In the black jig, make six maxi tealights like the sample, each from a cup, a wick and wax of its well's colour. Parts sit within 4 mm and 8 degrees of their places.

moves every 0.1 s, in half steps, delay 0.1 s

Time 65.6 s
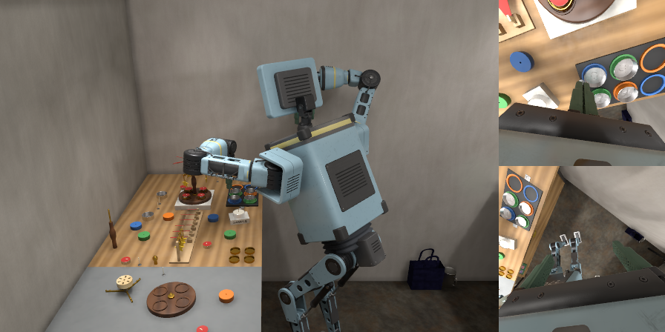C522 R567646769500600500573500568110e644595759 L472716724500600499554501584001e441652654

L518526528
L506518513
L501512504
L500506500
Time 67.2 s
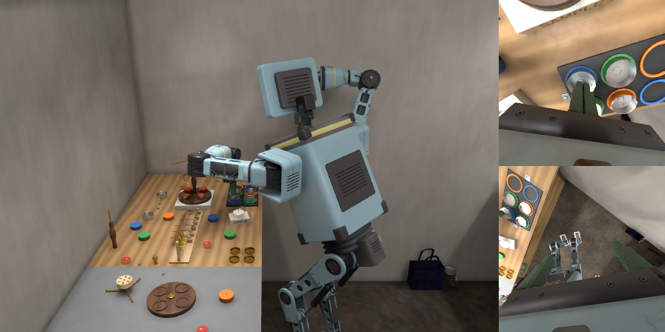C522 R567646769500600500573500568110e644595760 L474729728500600500554500584001e442659659

L500510500
L500504500500500502517
hold
L500500500500500500500
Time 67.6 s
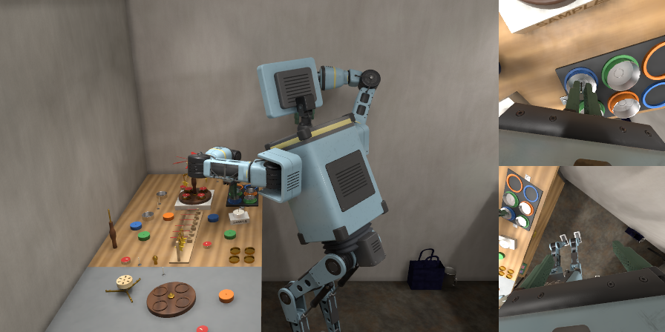C522 R567646769500600500573500568110e644595760 L474731728500600500554500584018e442660659

hold
hold
hold
L500486500
L497470496
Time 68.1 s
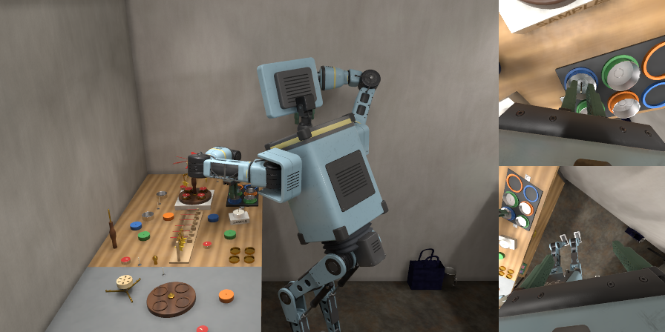C522 R567646769500600500573500568110e644595760 L474729728500600500554500584018e442659659

L486454478e490470471
L475444453500500500516
L461448431
L451458419
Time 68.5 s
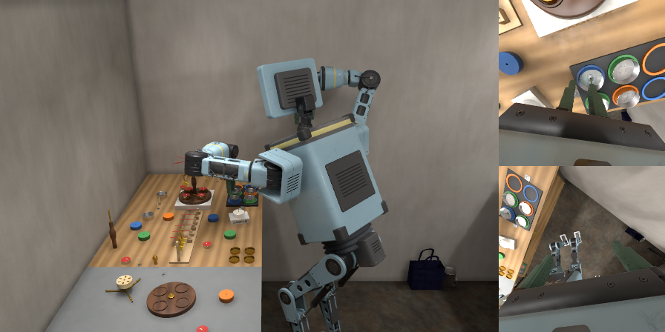C522 R567646769500600500573500568110e644596759 L469718718500600500554500584034e439653648

L448466411
L448470411e491490392
L446472411e499490391
L446472411e506494394
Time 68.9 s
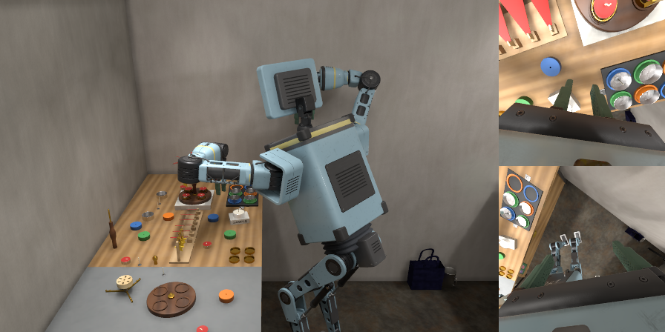C522 R567646769500600500573500568110e644596759 L457712699500600500554500584034e437651624

L446472413e515500399
L446476409e521508400
L444476412e526510403
L444478412e533514410
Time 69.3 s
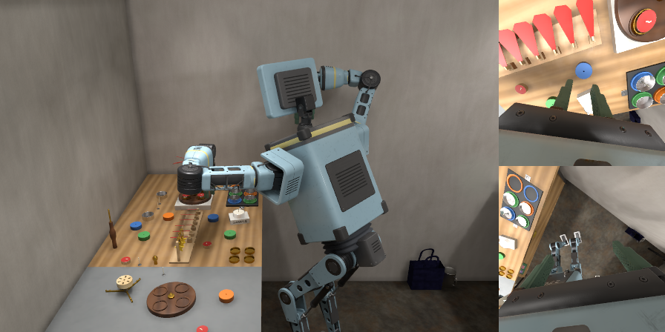C522 R567646769500600500573500568110e644596760 L445706679500600500554500584034e442652602

L444480412e534516416
L444482412e537516424
L442482410
L442486410
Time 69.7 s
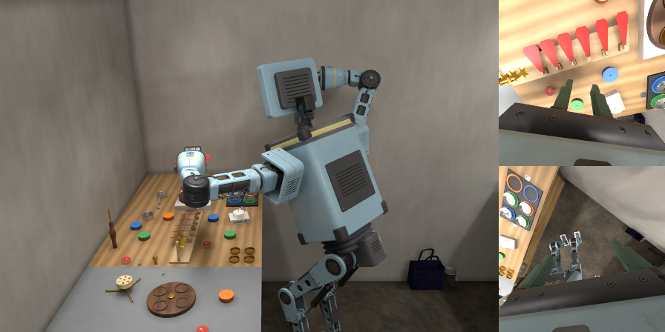C522 R567646769500600500573500568110e644596759 L433701659499600500554500584034e450656584

L440490410
L438492412500500498500
L438494412
L436498413
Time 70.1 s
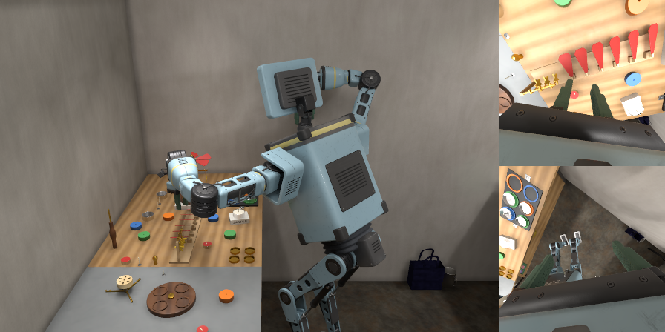C522 R567646769500600500573500568110e644596760 L419700639501600501554499584034e458659574

L436506415e523512476
L434512415e518512483
L433518419e513508490
L431526422e506502497
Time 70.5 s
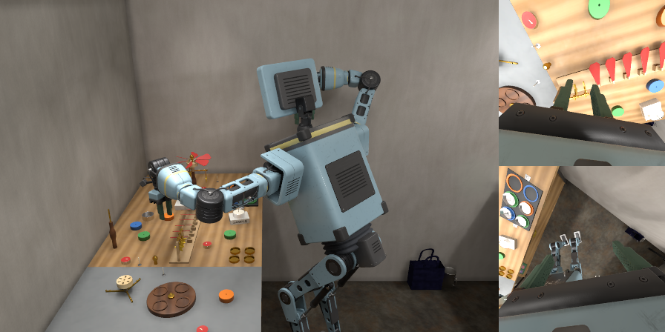C522 R567646769500600500573500568110e644596759 L405702621501600501554499584034e462661570

L432542429e497500505
L434554437e490498512
L435564445498500502500e483496519
L440566455e479496523
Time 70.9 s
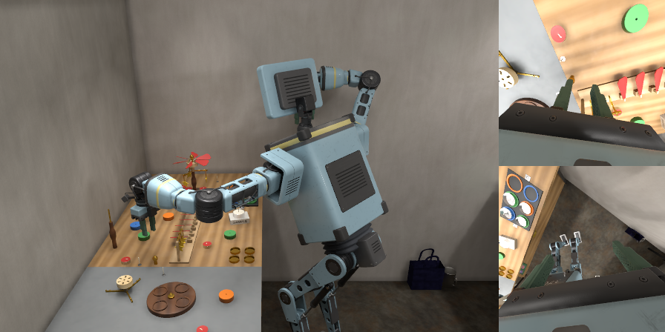C522 R567646769500600500573500568110e644596759 L391713606501600500554499584034e460661572

L452562465e479498523
L466552475
L480538487
L491526497
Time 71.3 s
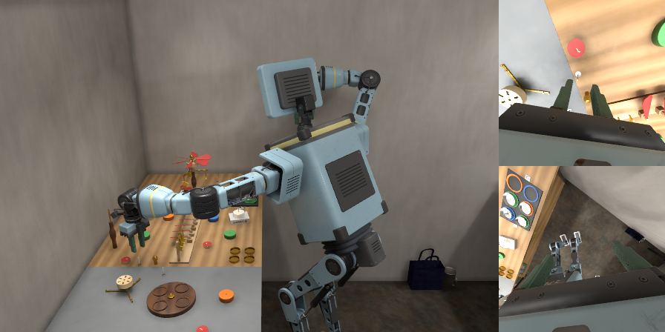C522 R567646769500600500573500568110e644596759 L383724600500600500553500585034e456661576

L498516502
hold
L500502500
hold
hold
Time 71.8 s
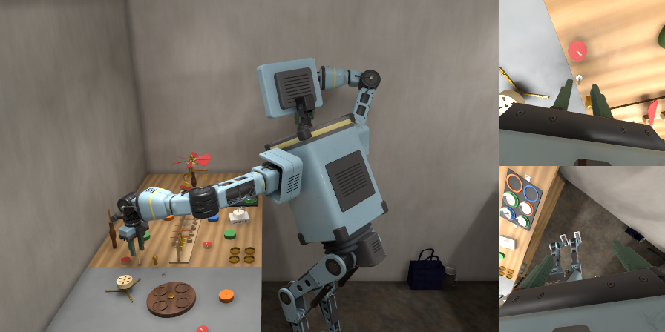C522 R567646769500600500573500568110e644596759 L383726600500600500554500584034e456661576

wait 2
L500508498500500500482
L499516494
L499524492
L499528494
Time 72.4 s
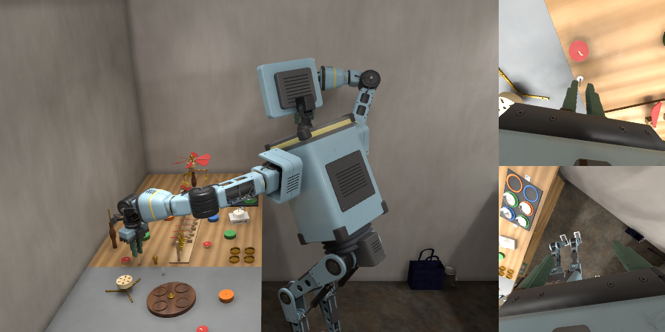C522 R567646769500600500573500568110e644596759 L383729599500600500553500584016e455661577

L500524498
L500514500
L500506500
hold
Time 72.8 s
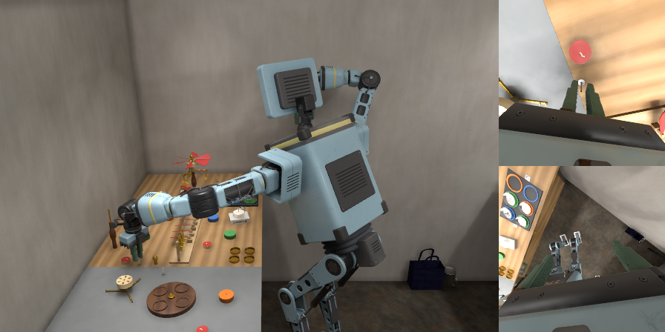C522 R567646769500600500573500568110e644596759 L383733599500600500553500584016e455661577

L500502500
L500502500500500500484
L500500500
hold
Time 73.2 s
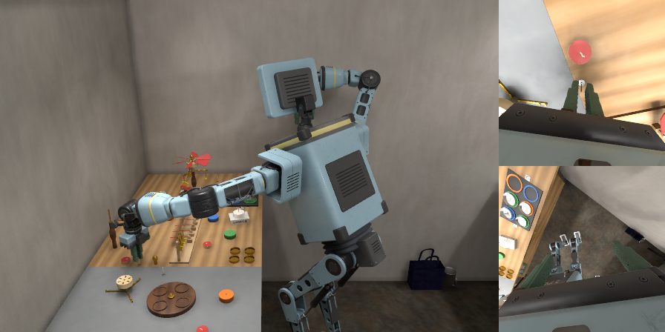C522 R567646769500600500573500568110e644596759 L383733599500600500553500584002e455661577

hold
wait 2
L500486500
L500470502
L505444507
